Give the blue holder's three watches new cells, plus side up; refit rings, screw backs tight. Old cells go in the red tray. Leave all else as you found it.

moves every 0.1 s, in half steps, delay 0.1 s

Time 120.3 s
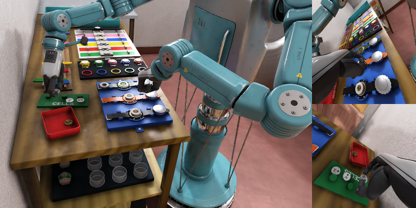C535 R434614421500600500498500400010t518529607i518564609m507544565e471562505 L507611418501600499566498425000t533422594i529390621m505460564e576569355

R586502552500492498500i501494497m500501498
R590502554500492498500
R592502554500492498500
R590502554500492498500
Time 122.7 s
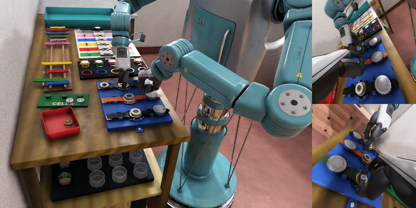C535 R483619450500600500512500401010t518529607i518564609m507545562e479568546 L507611418501600499566498425000t533422594i529390621m505460564e576569355

Rt500497500i500503500
Rt500499500m500499504
R500498500i500501499m500499506
R500492498m500501507
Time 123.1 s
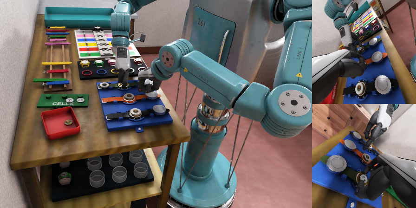C535 R483619450500600500512500401013t518527607i517566609m507544565e479568546 L507611418501600499566498425000t533422594i529390621m505460564e576569355

R498486498t499503500i500496500m500500508
R496488497t500505500i501495500
R496494499t500505500i501495500
Ri500494500
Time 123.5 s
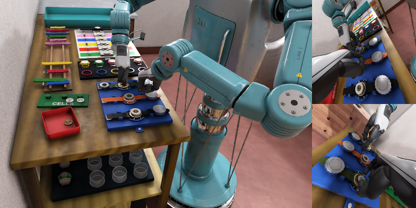C535 R483617450500600500512500401007t518531607i518562608m507543574e478567545 L507611418501600499566498425000t533422594i529390621m505460564e576569355

R498500500i500495500
R498502500t500502500i500496500
R500504500t500502500
R500508500t500503500
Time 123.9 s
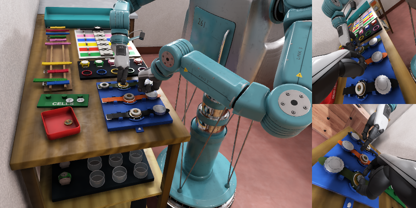C535 R482617450500600500512500401002t518533607i518557608m507543574e478567545 L507611418501600499566498425000t533422594i529390621m505460564e576569355

R500510500t500504500
R500516502t500500499i500498499
R502520502t500501498i501496498m500500498e502500502
R505518505t500498500i500499500m499500501e501500504
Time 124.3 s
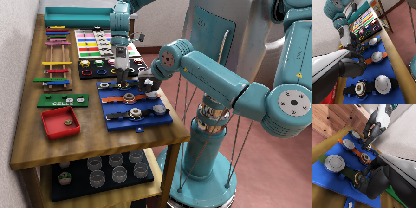C535 R483619450500600499512499401000t518537605i519554606m507543573e479568545 L507611418501600499566498425000t533422594i529390621m505460564e576569355

R507516505t500501500i500500501m499500500
R504516501t501502500i500499501m500500497
R497514496i500499501
R490514501t501502501m500500497
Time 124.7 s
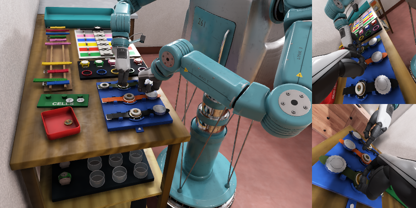C535 R483620449500600499512499401000t518538604i520552605m506543571e479568545 L507611418501600499566498425000t533422594i529390621m505460564e576569355

R487512506m500500497
R492512513
R500514514m500500497
R503516510i500501502m500500497
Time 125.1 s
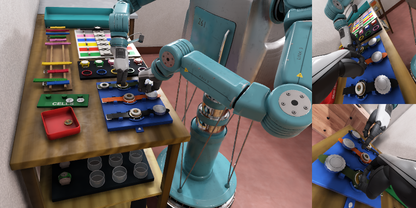C535 R482620450500600499512499401000t518540604i520552605m506543568e478567545 L507611418501600499566498425000t533422594i529390621m505460564e576569355

R503518504t500499501
R504522503m500501498
R503524504i499501502m500501500
R501520504i499501502m500501500
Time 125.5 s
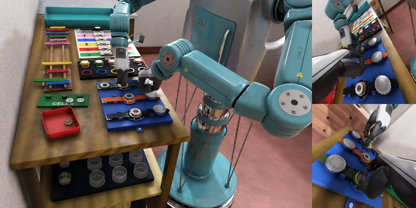C535 R482620450499600499511499401000t518539603i520552604m506544565e479568546 L507611418501600499566498425000t533422594i529390621m505460564e576569355

R501514504t500501501i499500502m500500499
R502504502
R502494502m500500498
R500482500
R496472499i500501501
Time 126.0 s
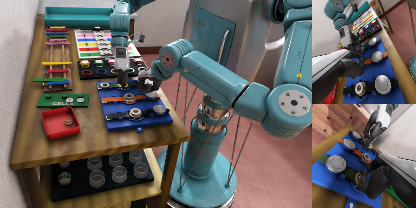C535 R483619450500600500512500401000t518540604i519552606m506544564e478567545 L507611418501600499566498425000t533422594i529390621m505460564e576569355

R481474493500494500500t500496501i499505501m500500502
R461484487500488500500t499489502i498513501m500499504
R442494480500482500500t499484502i498517501m500499509
R432502477500480500500t499487502i498514501m500499509
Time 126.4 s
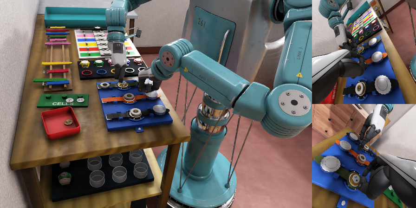C535 R479615449500600500516500401000t517536605i518558607m506544565e476565544 L507611418501600499566498425000t533422594i529390621m505460564e576569355

R442502478500482500500t500491502m500500506
R460502485500488500500t500496500
R481500493500494500500
Rt500500499m500500501
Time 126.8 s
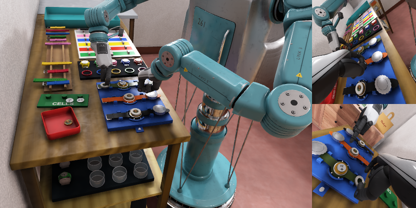C535 R467615445500600500528500404021t517522608i517572608m506543574e473564537 L506611418501600499566498425000t533422594i529390621m505460564e576569355

hold
hold
R502508502
R506514503
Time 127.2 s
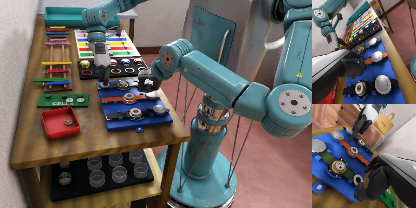C535 R466615444500600500528500404021t517522607i517572608m506543574e473564536 L507611418501600499566498425000t533422594i529390621m505460564e576569355

R504520503
R502522502
R500520500
R500512500
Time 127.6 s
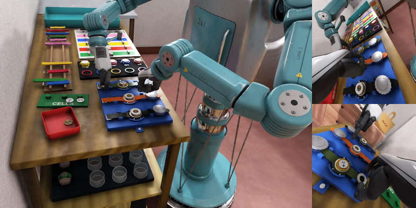C535 R467619445500600500528500404021t517522607i517572608m506543574e474565536 L507611418501600499566498425000t533422594i529390621m505460564e576569355

hold
hold
Rt500503500i500497500
Rt501505500i501495500
Ri501495500
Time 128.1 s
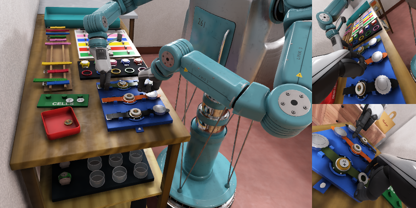C535 R467620445500600500528500404020t517522607i517571608m506543574e474566536 L507611418501600499566498425000t533422594i529390621m505460564e576569355

Rt500503500i500495500
Rt499498499i500499499
Rt499500498i500497498m500500499
Rt500503498i501495497m500500497
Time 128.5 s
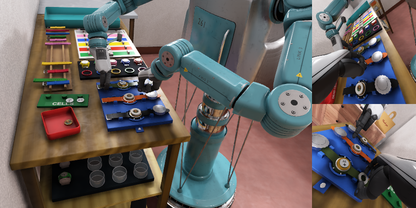C535 R467620445500600500528500404016t517525607i517567608m506543574e474566536 L507611418501600499566498425000t533422594i529390621m505460564e576569355

Rt501505498
R500498500t501506498i501494498m500500497
R500486500m500500497
R502474500500502500500m500500497
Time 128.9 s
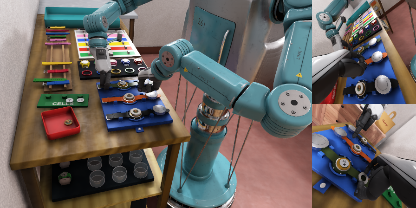C535 R467620445500600500528500404015t518525606i517567608m506543571e474566536 L507611418501600499566498425000t533422594i529390621m505460564e576569355

R515472506500506500500m500500497
R533478512500510500500
R554490519500516500500t499505498m500500497
R568500523500520500500
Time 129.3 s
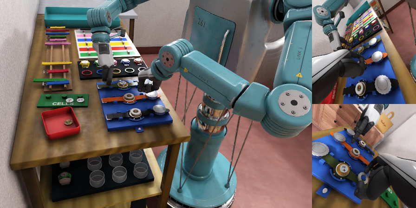C535 R472614447500600500523500403015t518525606i517568608m506543568e475564541 L507611418501600499566498425000t533422594i529390621m505460564e576569355

R560502520500518500500m500500497
R543500514500514500500
R521500507e503498510
Rm500501498
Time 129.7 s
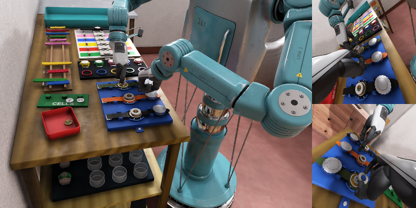C535 R483615450499600500511500401015t517525607i517568608m507543564e477565546 L507611418501600499566498425000t533422594i529390621m505460564e576569355

hold
hold
hold
R500508498508500501500
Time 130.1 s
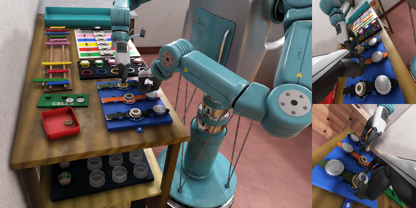C535 R483615450500600500511500401016t517525607i517568608m507544563e477565546 L507611418501600499566498425000t533422594i529390621m505460564e576569355

R498516498514500500500
R499518496514500500500
R500514498512500502500
R500510498
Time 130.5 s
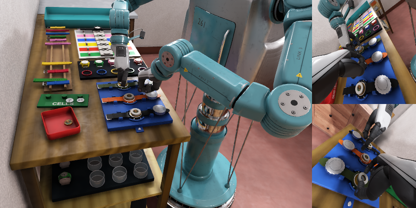C535 R483618450499600509511509401016t517525607i517568608m507544563e476566541 L506611418501600499566498425000t533422594i529390621m505460564e576569355

R500508500
R499506504
R499504508
R499504510494500499500
